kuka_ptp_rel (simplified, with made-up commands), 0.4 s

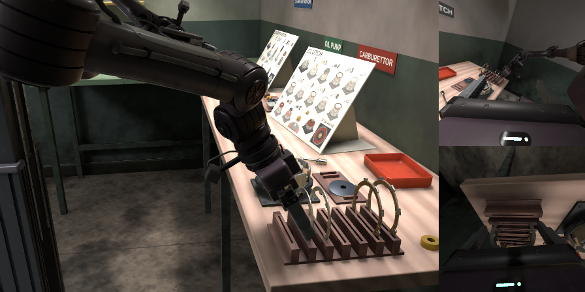R joints 57 74 -81 114 -48 -38 114, 492 -329 24, 48 -11 -87, 1 99 -12, 109. L joints 28 100 -64 144 12 30 -104, 344 85 271, 27 -96 -7, -93 -28 25, 110. Torso joints 786. Base. Camera 284 -906 388, 12 93 -36, 99 -13 -1

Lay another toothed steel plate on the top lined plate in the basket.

R: PTP_REL {A1 0.01, A2 0.02, A3 0.09, A4 0.17, A5 0.04, A6 -0.20, A7 0.04}
R: GRIP(88.2)
